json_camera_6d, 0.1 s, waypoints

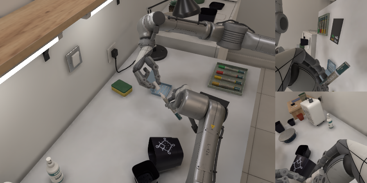R 66 -30 958, 56 83 2, -83 55 -9, 8, tips 16 37 134, 26 63 136, 6 61 135, -11 47 60. L 126 44 951, -53 23 81, -66 49 -57, 9, tips 16 -37 134, 26 -63 135, 7 -62 135, -11 -46 60. Camera 1608, -3 -74 -67
{"right": {"position": [0.066, -0.030, 0.958], "rotation": [0.082, -0.032, -0.996, -0.828, 0.555, -0.086], "gripper": 0.008, "thumb": [0.016, 0.037, 0.134], "index": [0.026, 0.063, 0.136], "middle": [0.006, 0.061, 0.135], "ring": [-0.011, 0.047, 0.060]}, "left": {"position": [0.126, 0.044, 0.951], "rotation": [0.530, 0.841, 0.111, -0.659, 0.490, -0.571], "gripper": 0.009, "thumb": [0.016, -0.037, 0.134], "index": [0.026, -0.063, 0.135], "middle": [0.007, -0.062, 0.135], "ring": [-0.011, -0.046, 0.060]}}

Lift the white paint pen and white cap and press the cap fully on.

{"right": {"position": [0.068, -0.020, 0.962], "rotation": [0.061, -0.055, -0.997, -0.803, 0.590, -0.082], "gripper": 0.000, "thumb": [0.019, 0.048, 0.131], "index": [0.024, 0.051, 0.132], "middle": [0.007, 0.058, 0.134], "ring": [-0.011, 0.046, 0.060]}, "left": {"position": [0.126, 0.043, 0.950], "rotation": [0.535, 0.838, 0.106, -0.657, 0.492, -0.571], "gripper": 0.000, "thumb": [0.012, -0.053, 0.128], "index": [0.024, -0.054, 0.132], "middle": [0.006, -0.055, 0.131], "ring": [-0.011, -0.046, 0.060]}}
